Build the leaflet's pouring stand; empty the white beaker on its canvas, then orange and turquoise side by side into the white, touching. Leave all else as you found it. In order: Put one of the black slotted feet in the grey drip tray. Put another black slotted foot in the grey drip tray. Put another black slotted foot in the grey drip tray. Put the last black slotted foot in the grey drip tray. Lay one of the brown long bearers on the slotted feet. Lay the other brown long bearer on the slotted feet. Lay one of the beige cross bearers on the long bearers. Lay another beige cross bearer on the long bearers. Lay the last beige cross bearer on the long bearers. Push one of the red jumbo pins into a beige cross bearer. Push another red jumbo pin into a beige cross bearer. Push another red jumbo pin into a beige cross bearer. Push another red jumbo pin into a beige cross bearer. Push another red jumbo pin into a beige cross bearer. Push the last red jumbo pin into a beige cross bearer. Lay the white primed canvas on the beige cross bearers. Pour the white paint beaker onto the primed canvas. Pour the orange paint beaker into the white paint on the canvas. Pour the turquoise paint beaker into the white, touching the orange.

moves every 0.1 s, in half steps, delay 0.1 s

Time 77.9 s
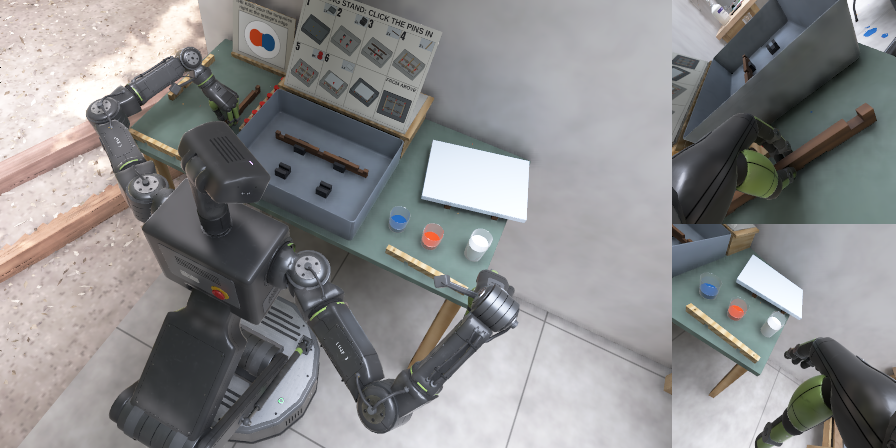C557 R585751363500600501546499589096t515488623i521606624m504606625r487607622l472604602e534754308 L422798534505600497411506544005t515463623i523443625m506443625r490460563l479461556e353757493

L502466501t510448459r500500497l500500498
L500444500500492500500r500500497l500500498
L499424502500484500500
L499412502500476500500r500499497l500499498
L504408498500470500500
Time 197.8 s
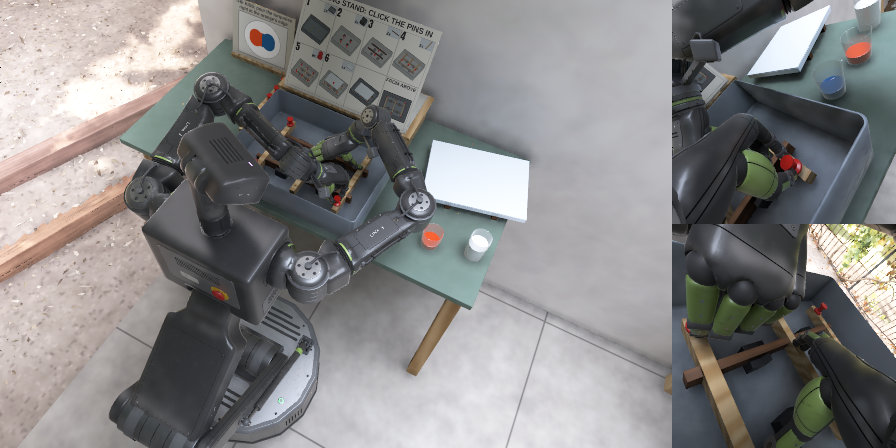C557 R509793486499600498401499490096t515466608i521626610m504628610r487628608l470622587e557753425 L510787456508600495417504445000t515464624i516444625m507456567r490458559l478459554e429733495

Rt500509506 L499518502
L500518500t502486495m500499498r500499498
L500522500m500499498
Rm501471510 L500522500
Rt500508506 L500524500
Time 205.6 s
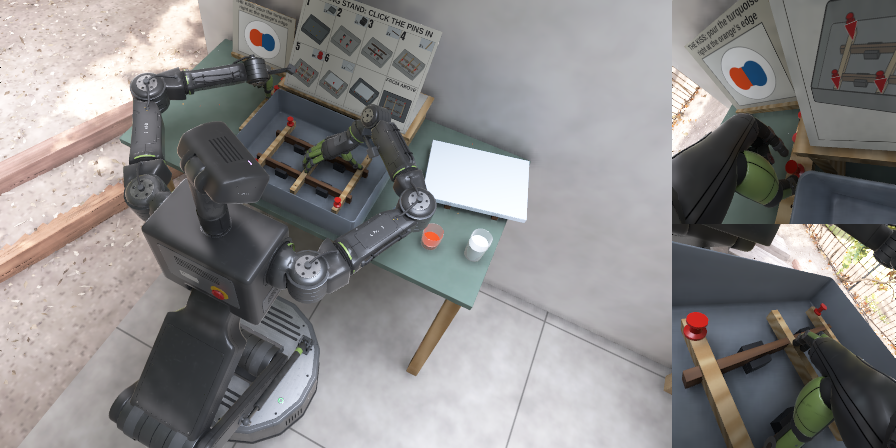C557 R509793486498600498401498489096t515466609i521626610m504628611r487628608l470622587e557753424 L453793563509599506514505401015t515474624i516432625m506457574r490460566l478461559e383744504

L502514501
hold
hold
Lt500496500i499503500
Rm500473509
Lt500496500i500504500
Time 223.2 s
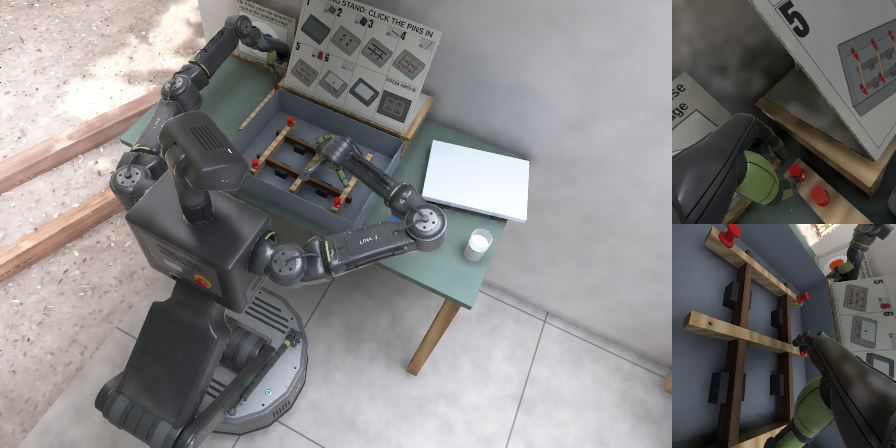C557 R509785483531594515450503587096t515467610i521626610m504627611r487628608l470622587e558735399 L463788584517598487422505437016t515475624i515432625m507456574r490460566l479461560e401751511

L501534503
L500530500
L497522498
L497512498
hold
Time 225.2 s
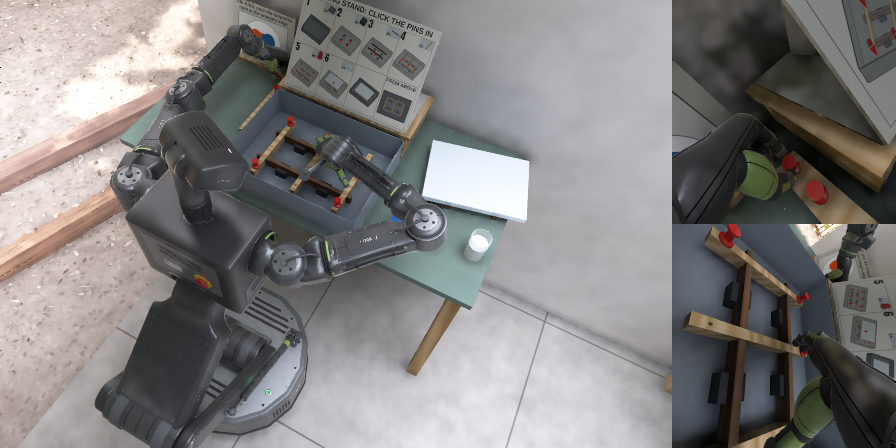C557 R509785483531594515450503587096t515467610i521626610m504627611r487628608l470622587e558735399 L463793585517598487422505437001t515466624i516443626m507456571r490460563l479461557e403753511

L499428495500496500500m500500498r500499498
L497414494502494501500
L493410491500494500500
L488426481500494500500e461464503
L485448470500494500500
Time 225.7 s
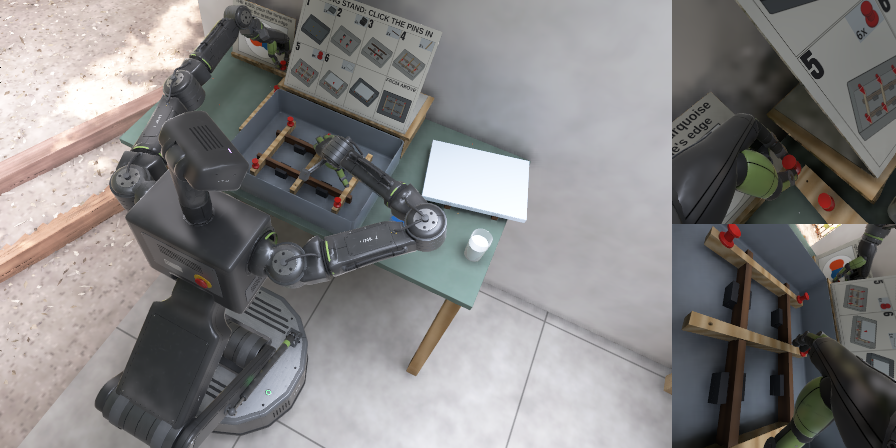C557 R509785483531594515450503587096t515467610i521626610m504627611r487628608l470622587e558735400 L463771583518598488425506434001t515466624i516443626m507456568r490459561l479460555e401742510

L478466462500494500500l500500499
L473470452500494500500i501506498m500500499r500499499
L466476439500494500500t501494499i501507498
L464482428498494499500m500500498r500499498l500500499e403496492
L464490414498494499500
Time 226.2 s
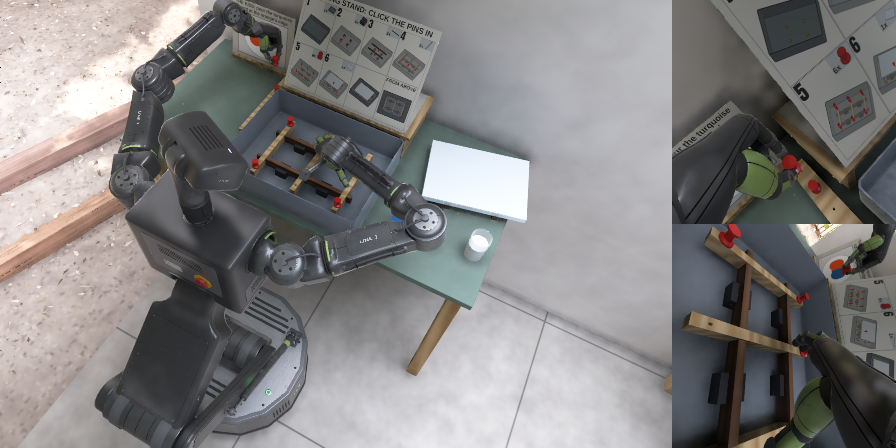C557 R509785483531594515450503587096t515467610i521626610m504627611r487628608l470622587e558735399 L456764571518598490429506430001t515466625i516444626m507456568r490458560l478460555e375741511

L474496406500494500500
L498496401500496500500
L525498401498496499500
L550498407
R501502498 L567498417499498502500e532478505
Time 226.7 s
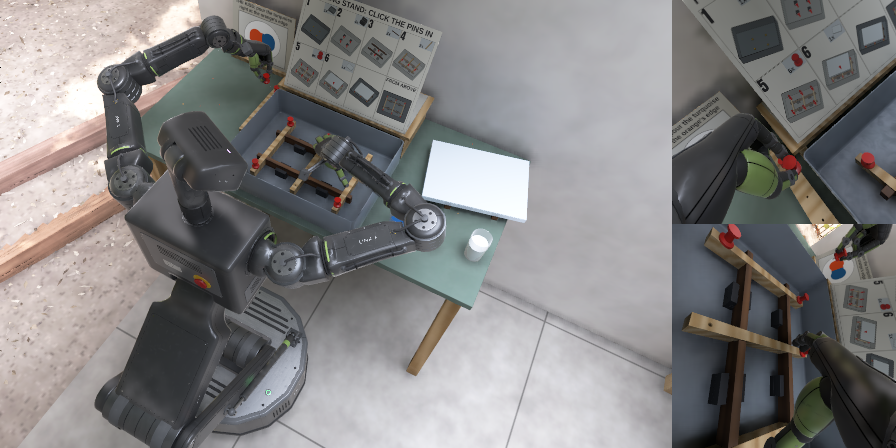C557 R508785483531594515450503587096t515467610i521626610m504627611r487628608l470622587e558735400 L455764546519598490433506426001t515466625i516444626m507456566r490458559l478460554e363740508

R499514497 L579498424499498502500e552474507
R499524497 L585498429e565476508
R498526499500498500500 L587500435
R498522499 L590496441
R498520499 L592498445
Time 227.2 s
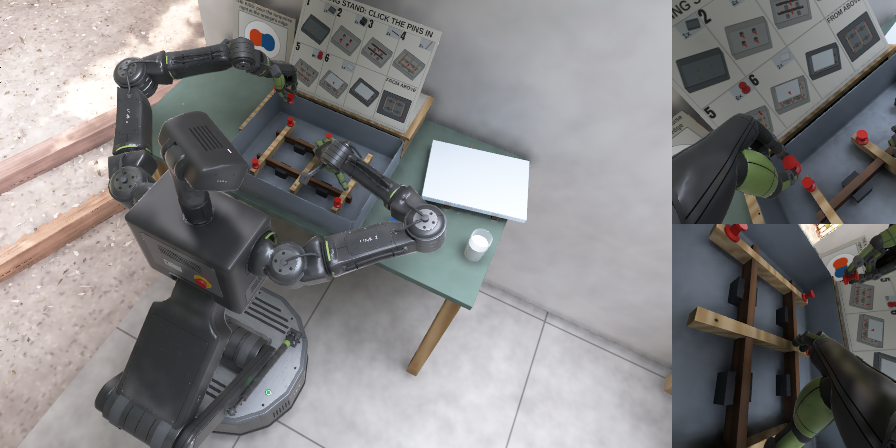C557 R508790483531594515450503586096t515467610i521626610m504627611r487628608l470622587e558737400 L478764528518598490434505425001t515466625i516444626m507456566r490458559l478460554e381734510

R500514500 L593498448501500498500e587482493
R498514499 L593498448
R499518497 L592498450
R499520497 L594502451
R499524497i503496502 L594506451e594492469
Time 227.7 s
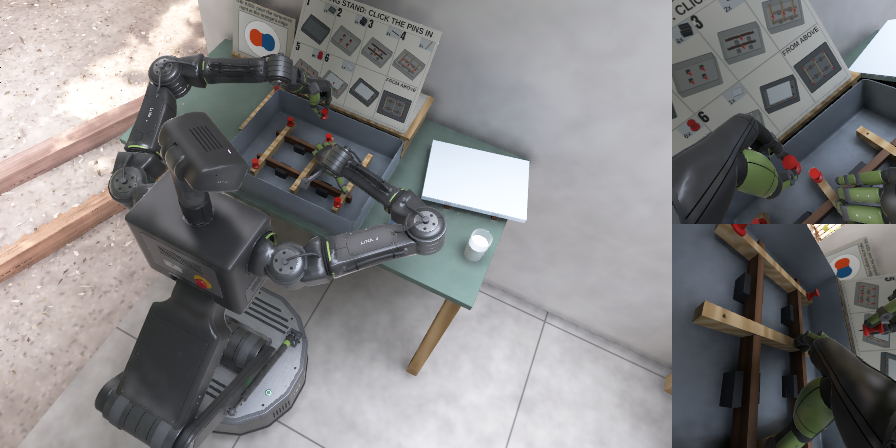C557 R508793483530594517450500586096t515467610i519629608m504628611r487628608l470622587e559739400 L503764514519598490434505425001t515466625i516444626m507456566r490458559l478460554e406731506

R498528499 L594508451
R501530498i504494504 L590508453
Rt502502502m502497502 L583516458
R502528497t503503502i505493505 L569520466
Rt504503503m502496503 L547526479
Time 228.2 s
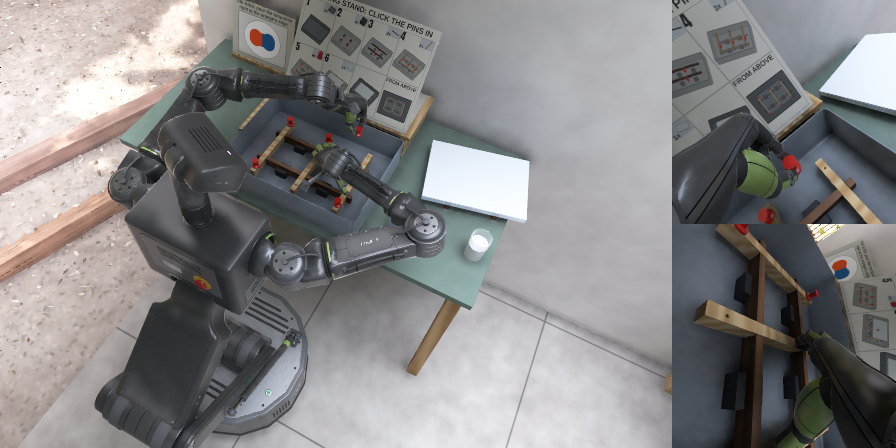C557 R508794483530593519450499586096t513465608i519629607m503629610r487628608l470622587e559740400 L527767501519598490434505425001t515466625i516444626m507456566r490458559l478460554e428732496

Rt504504503i506492506m503496503 L528532488
Ri506491506 L511542497e511514497
Rt505505504i507491507m503495504 L502546501e502514504
L498542503
Rt505506505i507490507 L500530504
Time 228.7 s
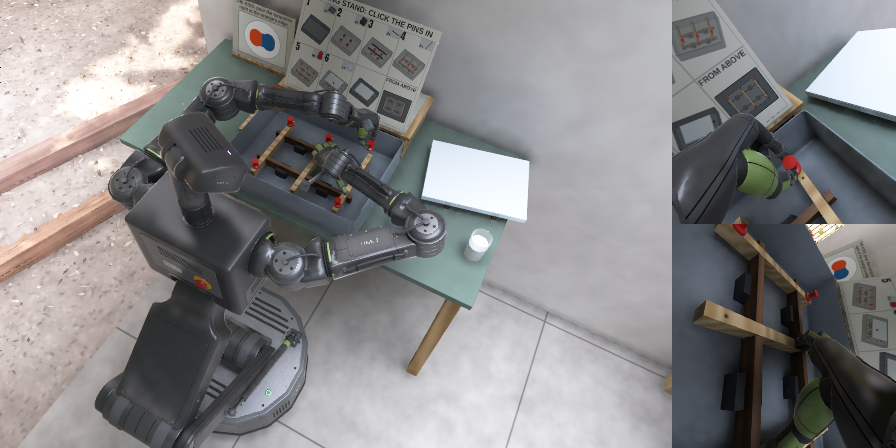C557 R508793483530593519450498586096t513464607i519629608m503628610r487628608l470622587e559740400 L533777499519598490434505425001t515466625i516444626m507456566r490458559l478460554e432736495

Rt505506505m503495503 L501514503
Rt506507505i507489506 L499504502
Rm503495503
Rt506508506i507489507m503494503
Ri507488507
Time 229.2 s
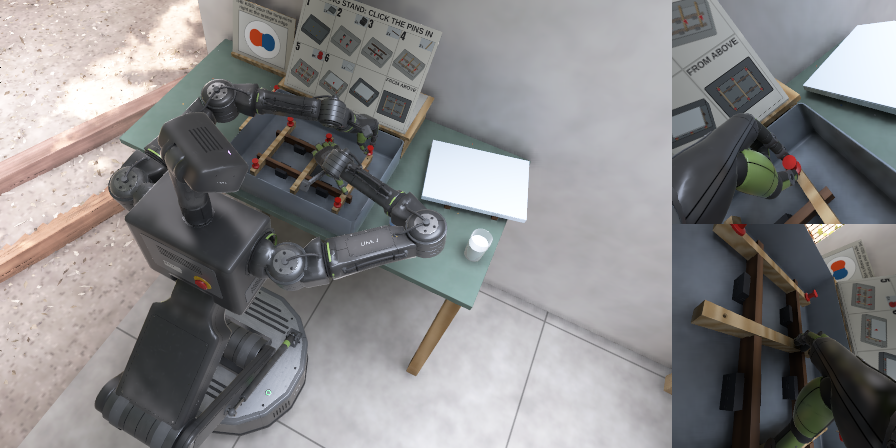C557 R508793484530593519450498586096t514465608i521628609m505628611r487628608l470622587e559740400 L533780499519598490434505425001t515466625i516444626m507456566r490458559l478460554e432738495

Rt506508506m502494503
Rt506509506 L500498504
Ri506487507 L499500506
Ri506487508
Ri506486508 L498500503
Rm502494503
Rm501493503
R501532494i506485508 L501502503498500499500
R501534494489500496500 L500510504495500497500
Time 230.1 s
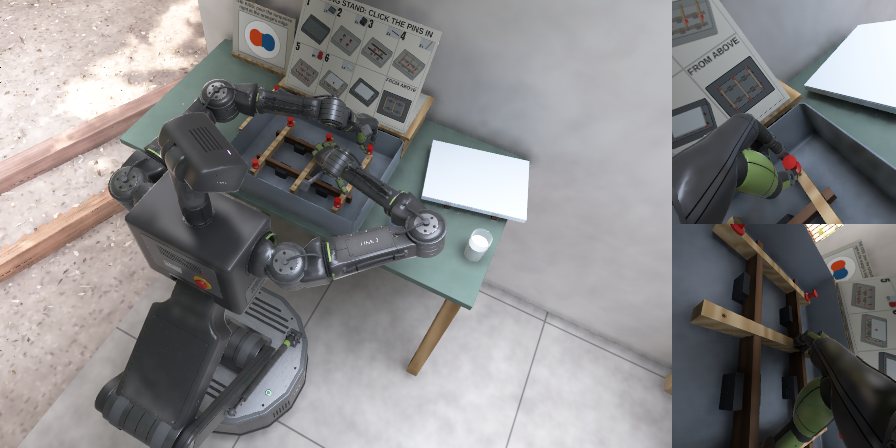C557 R508793484530593519450498586096t515466608i521628609m504627611r487628608l470622587e559740400 L533780499519598490434505425001t515466625i516444626m507456566r490458559l478460554e431738495

R501534494487500495500 L499516506493500496500
R501536494i507484508 L499518506493500496500
Ri507484509 L499516506493500496500
R501538494486502496500 L499516506495500497500
Rt505508505i507484509 L500514504497500498500
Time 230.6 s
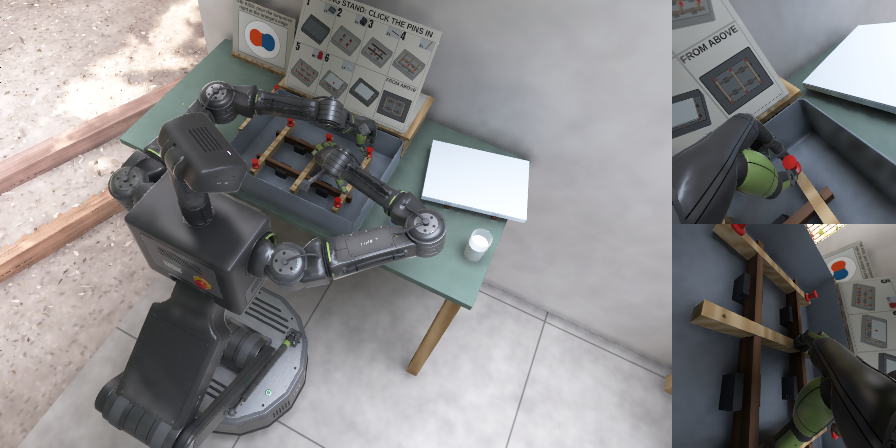C557 R508793484530593519450498586096t515466608i521628609m504626611r487628608l470622587e559740400 L533784500522596485434503425001t515466625i516444626m507456566r490458559l478460554e430742498

L501512503
Ri507483509 L500510504
Rt506507504 L498510503
Rm501495503 L498508503
Rt506506504
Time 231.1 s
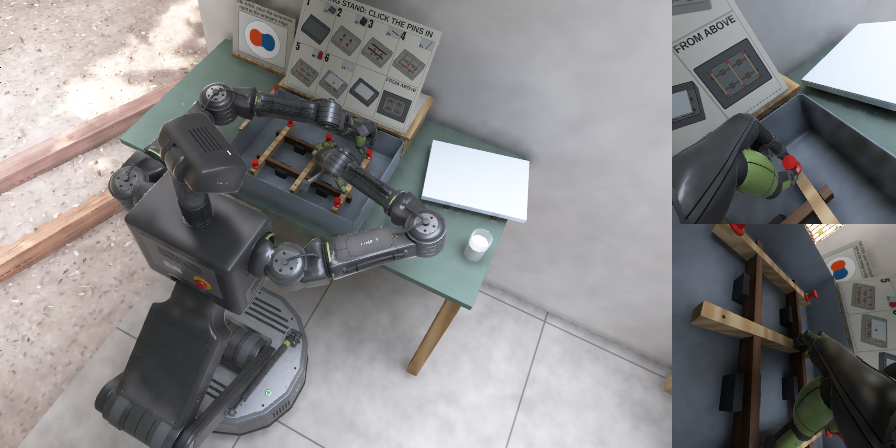C557 R508793484530594519450498586096t515467608i521627609m504626611r487628608l470622587e559740400 L533787500523596484434503425001t516466625i516444626m507456566r490458559l478460554e429743498

Rt506505504i507482509
hold
Rt506504503
Ri507482510m501496503 L501508503t500489496i501509496
Rt505503503 L501514503t501483494i502515494m500500499r499500499l500500499
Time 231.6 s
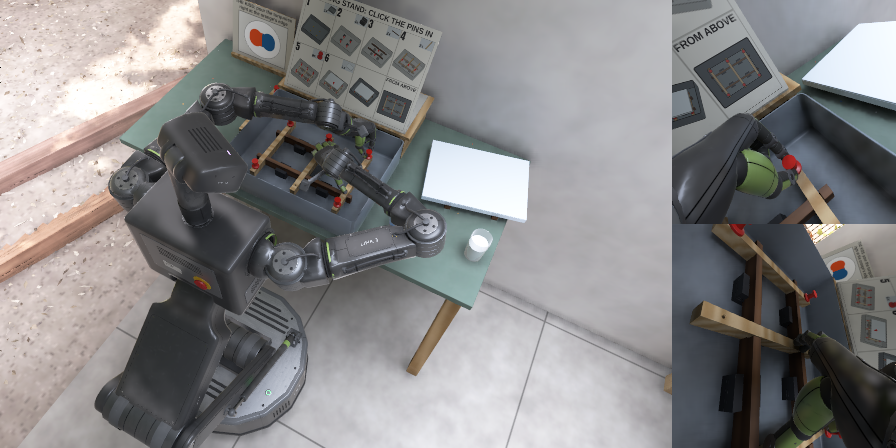C557 R508793484530594520450498586096t515466607i521627609m504626611r487628608l470622587e559740400 L533787500523596484434503425000t516465625i516444625m507456566r490458559l478460554e429743498

L499520502500500500500t501482494i503516494m500499498r499499498l500499498
Rt505503502i507481509 L499522502t501483494i503516494m500499497
Rt505503502m501497502 L501522503r500499498
R504538493 L501524503l501500499
Rt506502502m502498502 L502526501
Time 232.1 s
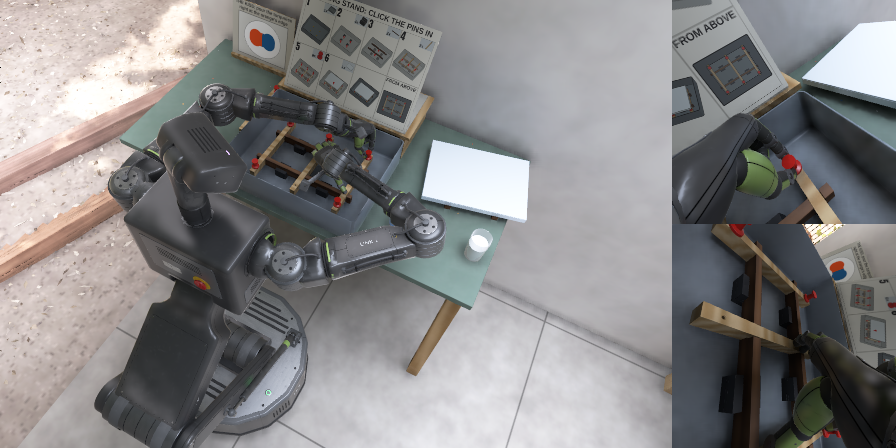C557 R508793484529593520450497586096t514466607i521626610m504625612r487628608l470622587e559741400 L532788501524596484434504425000t515464624i517445625m507455563r490457557l478459552e429744499

L502528501
L503528499
Rt505502501m502499501 L502526501
Rt505501501i508482509 L502528501
Rm502500501 L502530501
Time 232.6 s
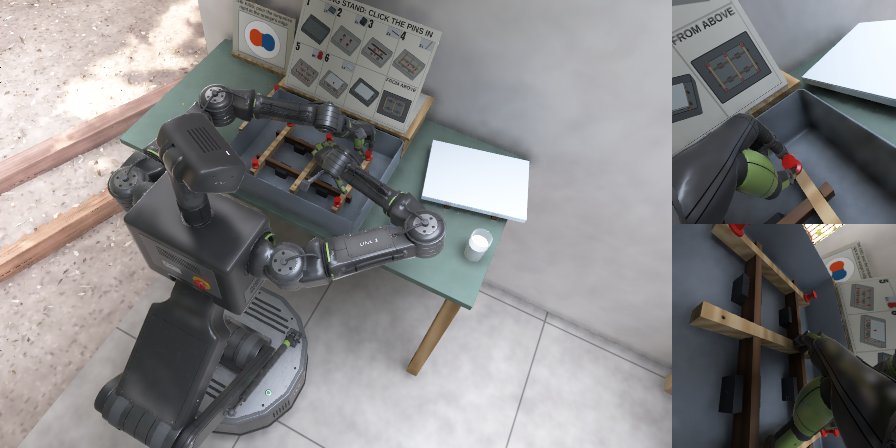C557 R508793484530593520450497586096t514465607i521626610m504625612r487628608l470622587e559741400 L532789501525596484434505425000t515463624i517445625m507455563r490457556l478459551e429745499

hold
Rt506501501
Rt506501500m501500500
Rt505500500
hold
L502526501t501492498i501508497
Ri508481508m501500500 L502518501t500501500i500501500
L501510503t500502500i500498500
Rt504500500 L501502503t500504500i500496500
Ri508481509 L499500502t500501500i500498500
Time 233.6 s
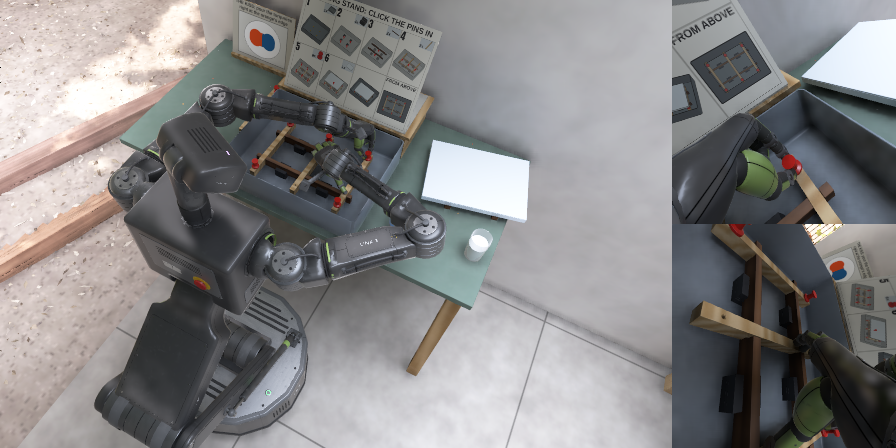C557 R508793484529594520450497586096t515464606i521627609m504627611r487628608l470622587e559741400 L532789501524596484434504425001t515466624i517444625m507455563r490457556l478459551e429745499

Rt503501500 Lt500502500i499496500
Ri508481510 Lt500512500i499488500m500502503r500502503l500500503
L501500503t500515500i498488500m500501504r500503504l500501503
Lt501509500m499501507r500502507l501502506
Ri508480510 Lt500501500m499500506l501502504
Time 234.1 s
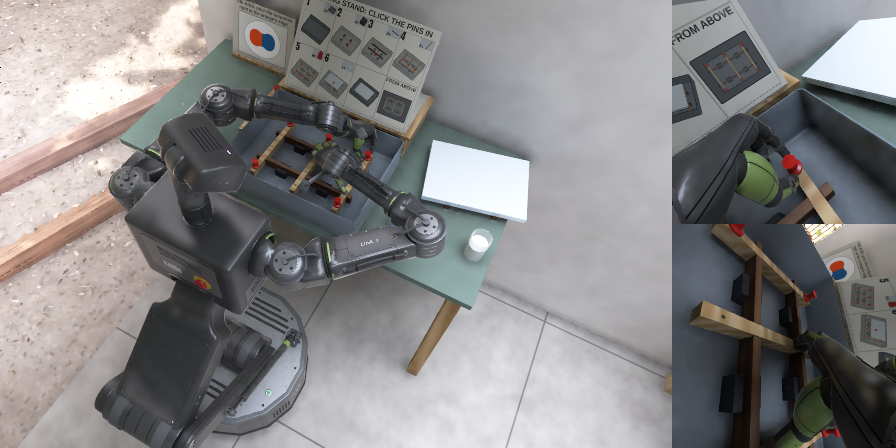C557 R508793484529594520450497586096t515465606i521627609m504627611r487628608l470622587e559741400 L532789501523596484434503425019t515478624i516431625m507456567r490460560l478459554e429745498

Rt502500500 L499492502m500500506r500500504l500500503
Ri508480511m500499501 L499478502m500500502r500500502l500500502
Ri508479511 L499460502m500500502r500500502
L499444502502498501500
Rm500499500 L498442503l500500501
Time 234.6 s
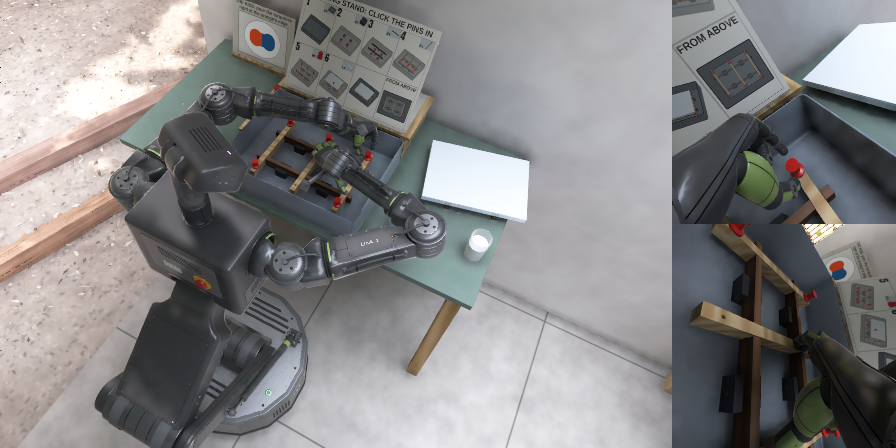C557 R508793484529594520450497586096t515464606i521627610m504627611r487628608l470622587e559741400 L532783501523596484434504425019t515477624i515429625m506457573r490460565l479461559e429741498

L493452505501498503500e500468493
L478464515501498503500e484474504
L457470526502498504500e465478516
L435478536502498504500e444482528
L419482543502496504500
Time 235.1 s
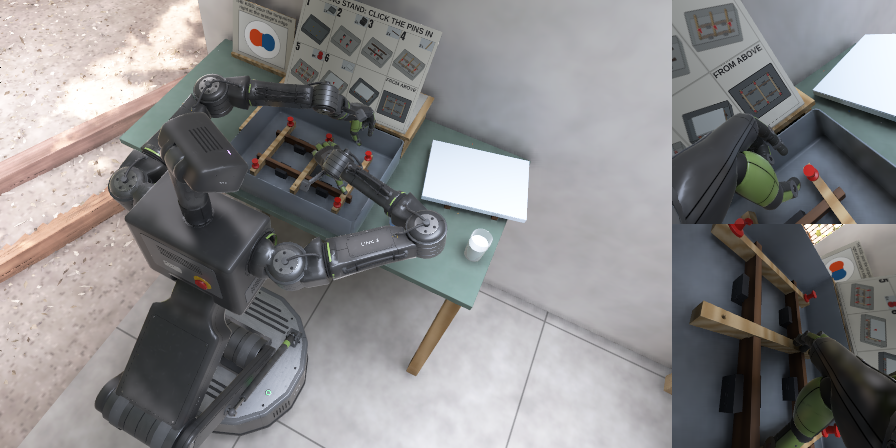C557 R508793484529594520450497586096t515464606i521627610m504627611r487628608l470622587e559741400 L526772504521597487436504424019t515477624i515429625m506457573r490460566l478461560e422734500

Ri508478510 L409488549504496505500
L407490552504496505500
L407494552504496505500e415496527
L407496552502498504500e413494521
Rt502501501 L405498551503498506500
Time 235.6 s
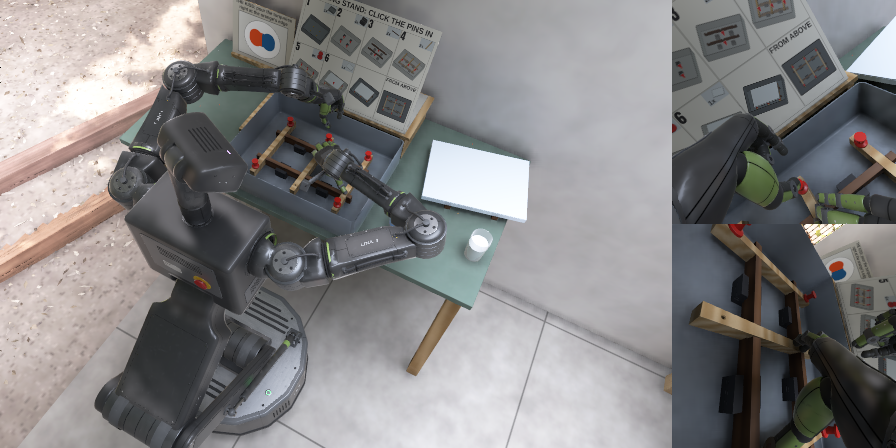C557 R508793484529594520450497586096t514464605i521626610m504626611r487628608l470622587e559741400 L501769517519598491439505421019t515477624i515429625m506457573r490460566l478461560e399733508

L405500551503496506500
L407500552502496504500
L408500555502496504500
L409502556503498506500e423504497
L413500558503498506500
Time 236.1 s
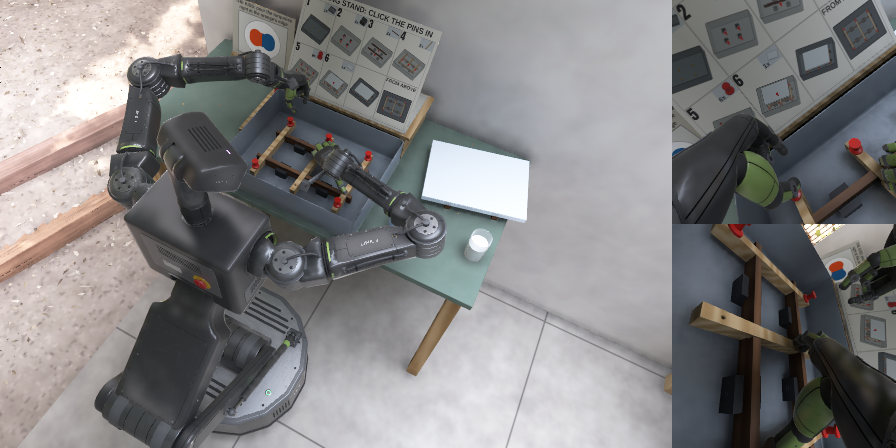C557 R508793484529594520450497586096t514464605i521626610m504626611r487628608l470622587e559741399 L475769530515599495441505419019t515477624i515429625m506457573r490460566l478461560e377735510

Rt502502501 L415500562503496506500
L418500568503496506500
L429500574504496505500
L444500581504496505500e474504494
L468502583503496506500
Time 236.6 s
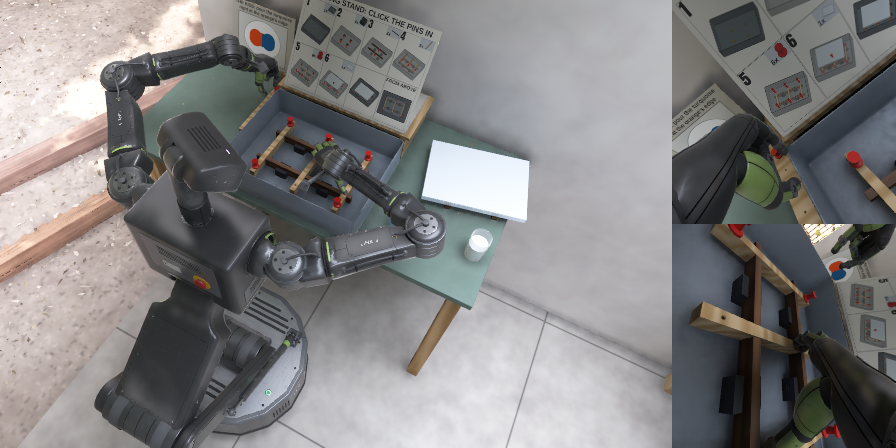C557 R508793484529594520450497587096t514464606i521626610m504626611r487628608l470622587e559741399 L453769548510599499443505418019t515477624i515429625m506457573r490460566l478461560e363738508

L496500579504496505500
L523504576504496505500
L537510580504496505500
L540520570504496505500
L531532550504498505500
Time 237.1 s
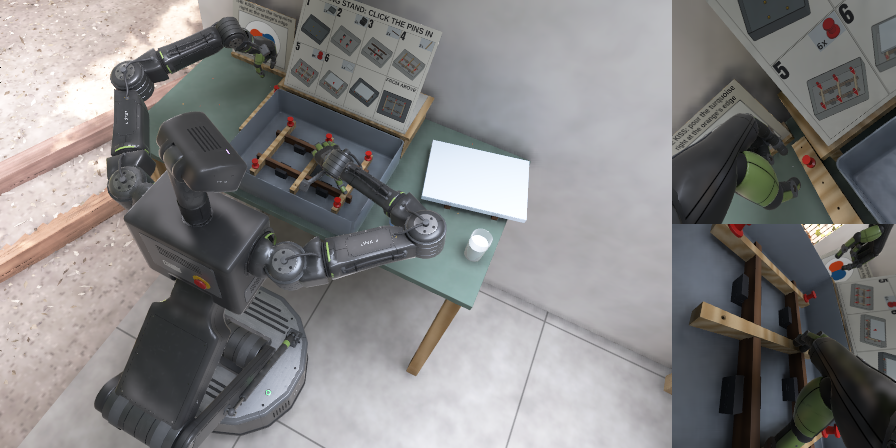C557 R508793484529594520450497587096t514464606i521626610m504626611r487628608l470622587e559741399 L455770569506600502446505416019t515477624i515429625m506457573r490460566l478461560e377739511

L520544530505498503500
L508556514503498502500e507516504
L504554505502498501500
L502542501
Rt503501501 L502528501
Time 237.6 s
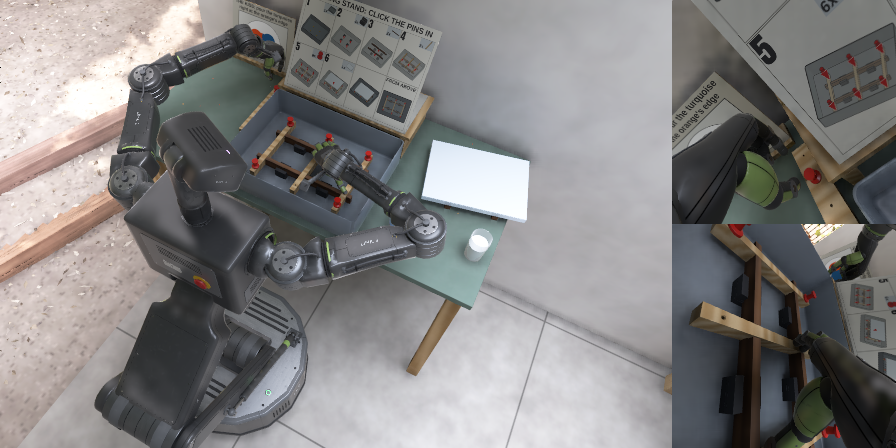C557 R508793484529594520450497587096t514464606i521626610m504626611r487628608l470622587e559741399 L458783575503600504447505415019t515477624i515429625m506457573r490460566l478461560e380743512

hold
hold
Rt503502501i509478510
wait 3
L503502499
hold
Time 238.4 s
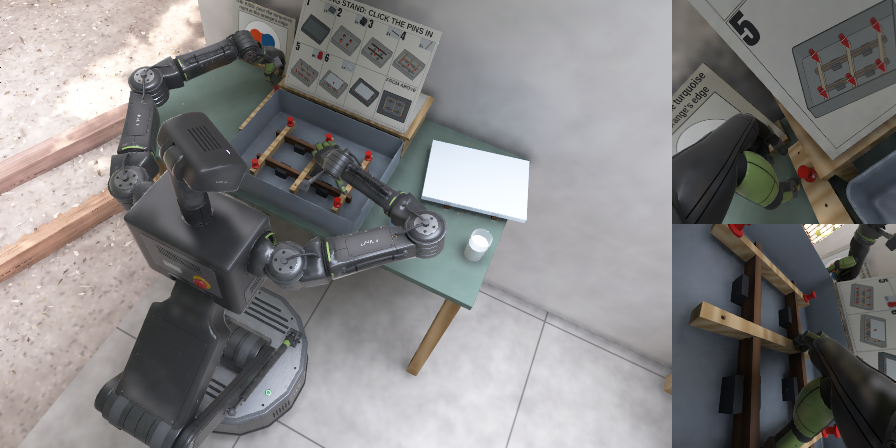C557 R508793484529594520450497586096t514464606i521626610m504626611r487628608l470622587e559741399 L458785575503600504447506415019t515477624i515429625m506457573r490460566l478461560e380744512

hold
L502500501
hold
L502502501
L502510501500504500500
L500522500500510500500
L501532498500512500500
L501538498499510502500
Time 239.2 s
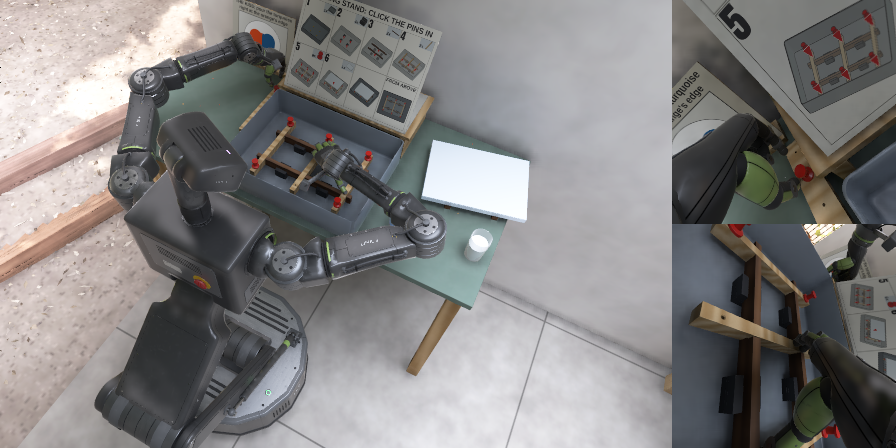C557 R508793484529594520450497586096t514464606i521626610m504626611r487628608l470622587e559741399 L458788574504600504443506418019t515477624i515429625m506457573r490460566l478461560e379747512

L502538501499506502500
L501530503500502500500
L500518500
hold
hold
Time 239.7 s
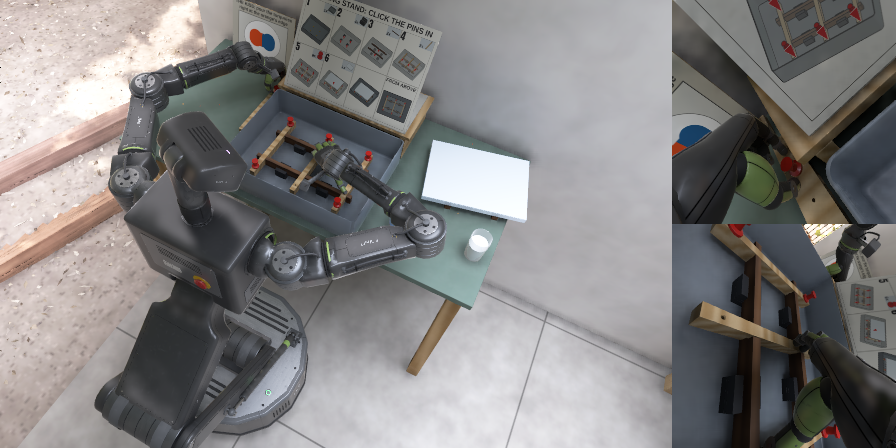C557 R508793484529594520450497586096t514464606i521626610m504626611r487628608l470622587e559741399 L458795574503600504440505420019t515477624i515429625m506457573r490460566l478461560e378750512

Lt500497500i500504500
hold
Lt500497500i500504500
Lt500497501i500504500
Li500504500
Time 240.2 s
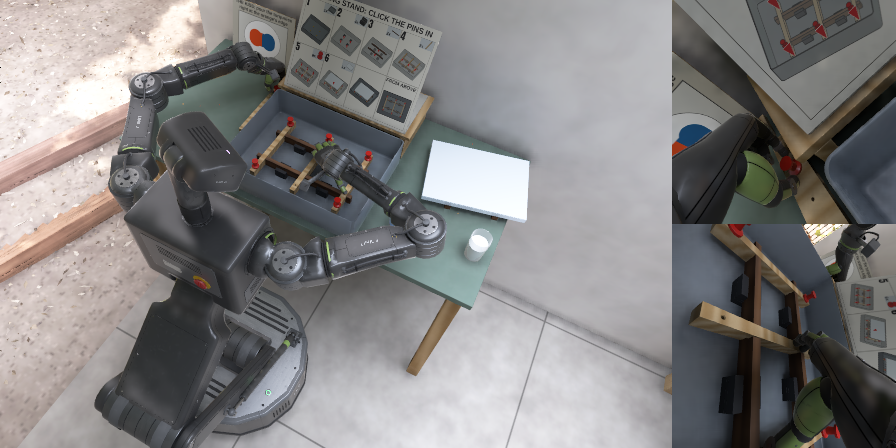C557 R508793484529594520450497586096t514464606i521626610m504626611r487628608l470622587e559741399 L458795574503600504440505420013t515474624i515434625m506457573r490460566l478461560e378750512

Lt500497500i500505500
Rt502502501 Lt500495500i500505500m500500501
Lt500495500i500505500
Lt500496500i500505500
Lt500495500i501505500
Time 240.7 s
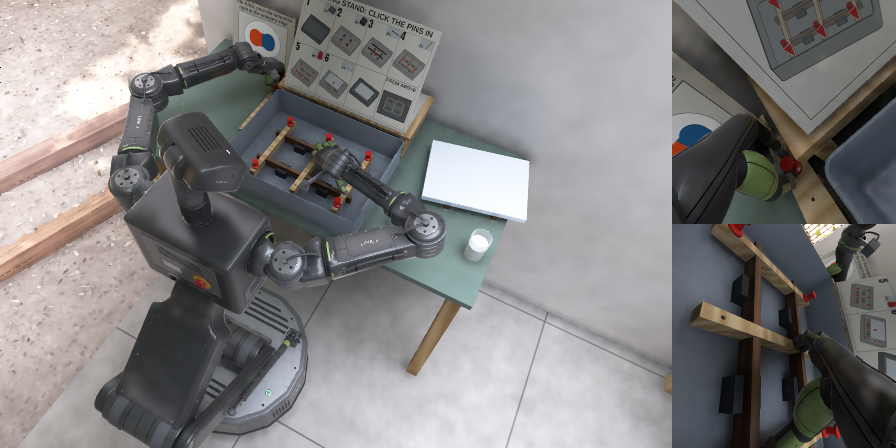C557 R508793484529594520450497587096t514464606i521626610m504626611r487628608l470622587e559741399 L458795574503600504440505420004t515468625i516441626m506457574r490460566l478461560e378750512

Lt500499500i500501500
Lt501495498i501505498m500500499r500500499l501500499
L502498501t501494498i501506498m500500497r500500497l501500497
L502486501t501493498i501506498
Rt503501501 L502470501t500494499m500500497r500500497l500500497
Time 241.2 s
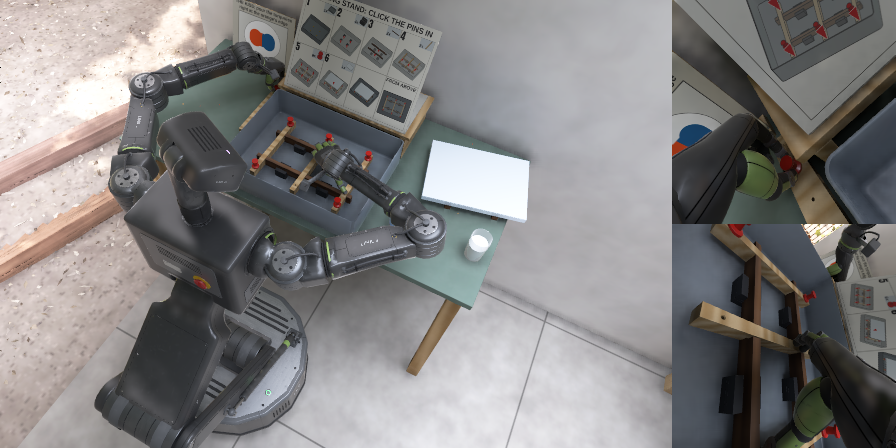C557 R508793484529594520450497587096t514464606i521626610m504626611r487628608l470622587e559741399 L458794574503600504440505420001t515466624i516443625m506457572r490460563l479461557e379749512

L502448501m500500497r500500497
L502430501m500500497l500499498e505466496
L501420498m500500497r500499498l500499498e507458495
L500418493500502500500e506458494
L496426475500506500500m500499498r500499499
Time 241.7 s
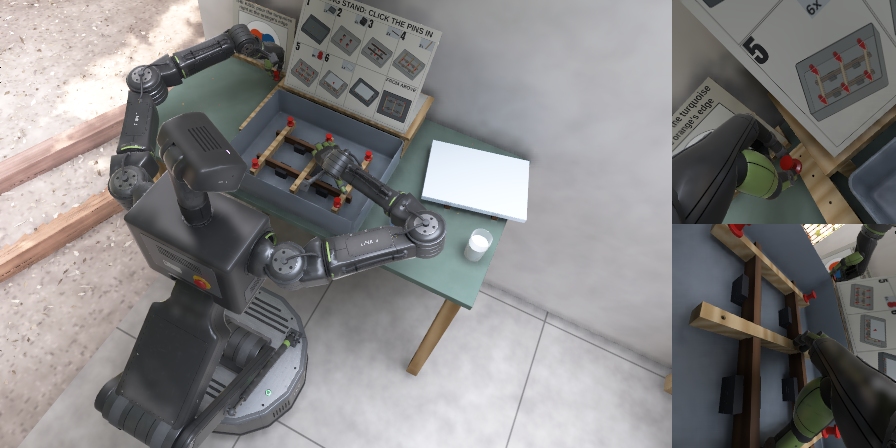C557 R508793484529594520450497586096t514464606i521626610m504626611r487628608l470622587e559741399 L458776573504600504440506420001t515466624i516443625m506456568r490459560l478460554e380741511

L491438453499512502500
L484454428499516502500
L481470410500520500500
Rt502502501 L479482402500522500500
L478490399497524501500e439496485
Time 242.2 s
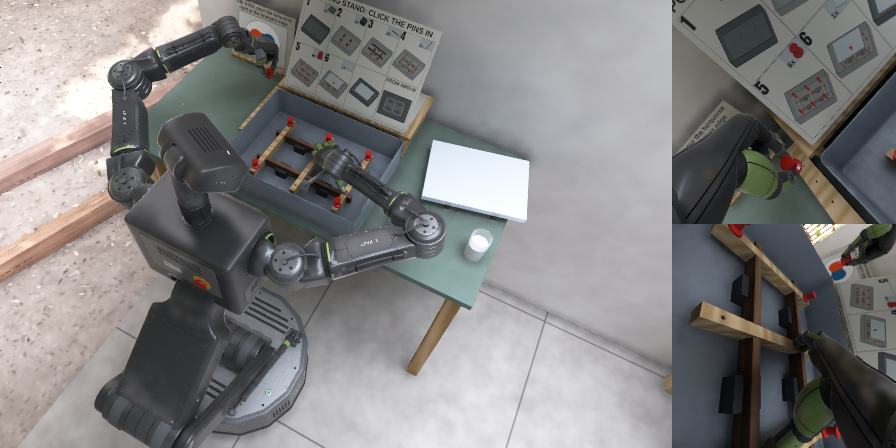C557 R508793484529594520450497586096t514464606i521626610m504626611r487628608l470622587e559741399 L454764553504600505428506431001t515466624i516443625m506455567r490459560l478460554e367737508

Rt502502502 L482496397497524501500e445498484
L484500396498524499500e449504484
L490504394497524501500e461504487
L498502397497526501500e474498489
L510500397499526502500
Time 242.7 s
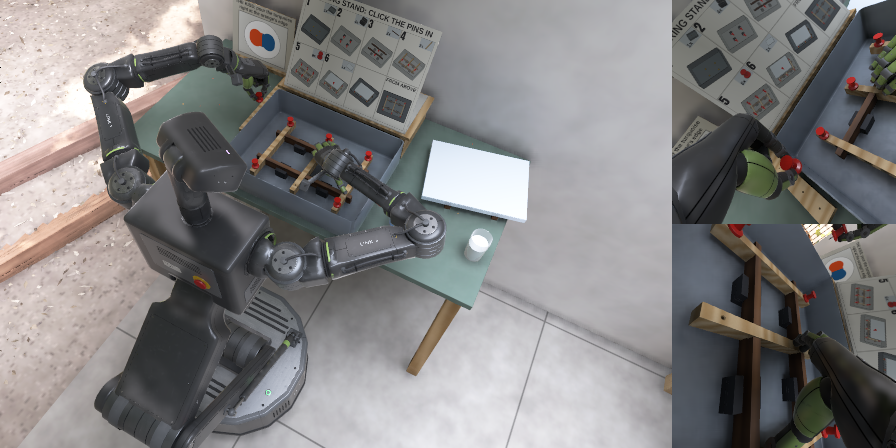C557 R508793484529594520450497587096t514464606i521626610m504626611r487628608l470622587e559741399 L450764525505600503415506448001t515466624i516443625m506455567r490459560l478460554e355737504

L518500397499526502500t502494499r500499499
L532502398497526501500
Rt502503502 L541502401497526501500
L552502408497526501500
L560502413498524499500e563476511
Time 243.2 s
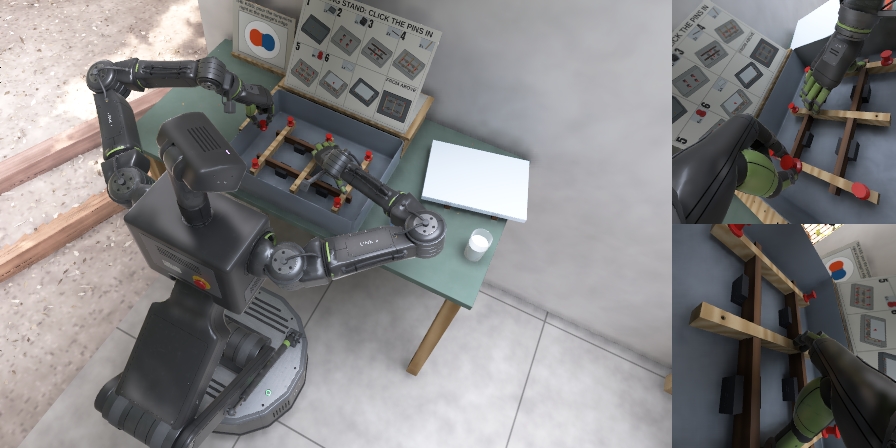C557 R508793484529594520450497587096t514464606i521626610m504626611r487628608l470622587e559741399 L458764497505600502405505470001t516465625i516443625m506455567r490458559l478460554e361734506

L567504417498524499500e573474510
L570506420500524500500
L569510427500522500500
Ri509478511 L562518434500518500500
L545526450498514499500
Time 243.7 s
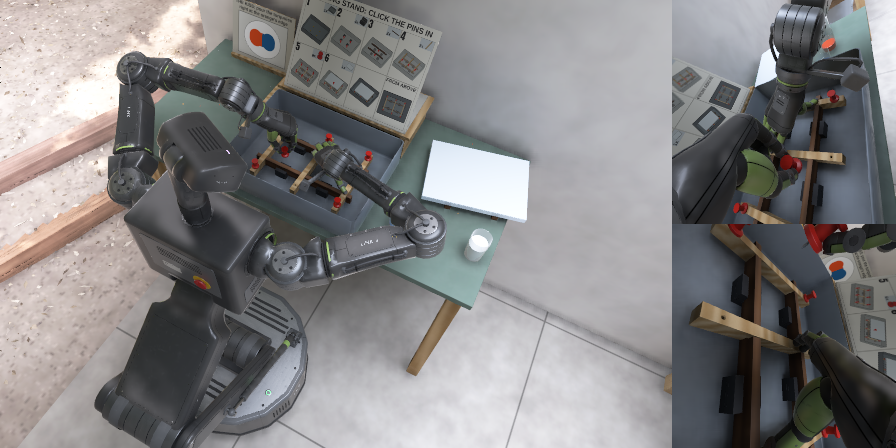C557 R508793484529594520450497587096t514464606i521627610m504626611r487628608l470622587e559741400 L476766476505600501401505490001t516465625i516443625m506455567r490458559l478460554e383729508

L530534469498510499500
L514546487
Rt502502501 L505552499e506520506
Ri509477510 L501546503
Rt502501501 L500534504
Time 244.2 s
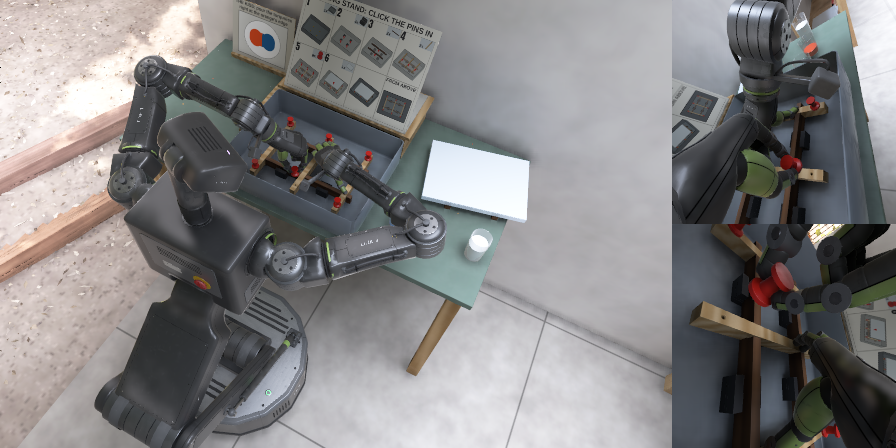C557 R508793484529594520450497587096t514465606i521627610m504626611r487628608l470622587e559741400 L480777472505600500400505494001t516465625i516443625m506455567r490458559l478460554e388734510

L500518504
Rt503501501i509477510 L501506503
Rm500501500
hold
L501502503t500494498
L501510503499502502500
L501520503
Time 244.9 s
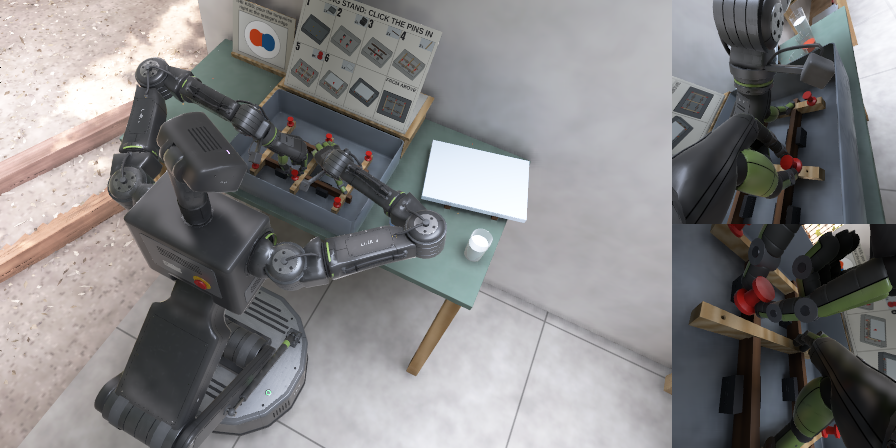C557 R508793484529594520450497587096t514464606i521626610m504627611r487628608l470622587e559741400 L480780472505600500400505494001t516465625i516443625m506455567r490458559l478460554e388735510

R504538493485500494500 L502524501496500502500
L502524501
R505538491485500494500 L502518504
L501514503499500502500
L501512503
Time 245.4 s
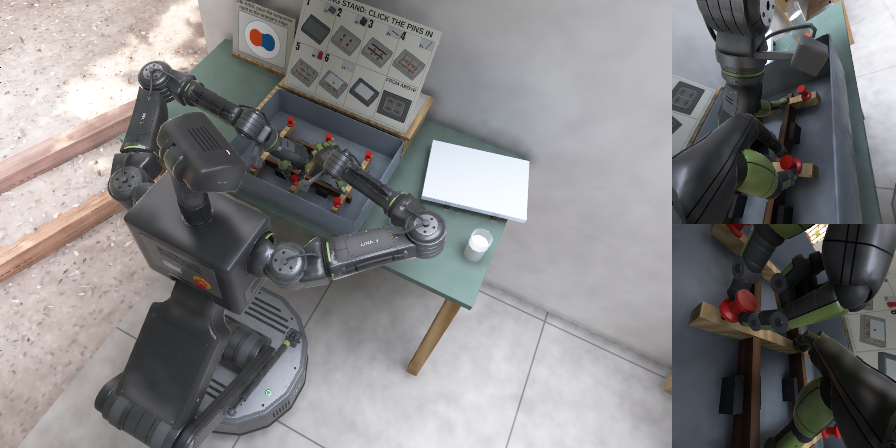C557 R508793484528594521450496586096t514464605i521626610m504627611r487628608l470622587e559741399 L480786472504600499400504495001t515465624i516443625m506455567r490458559l478460554e389739511

Rt502503502 L501510503
hold
hold
hold
L501506503t501491497i501510497
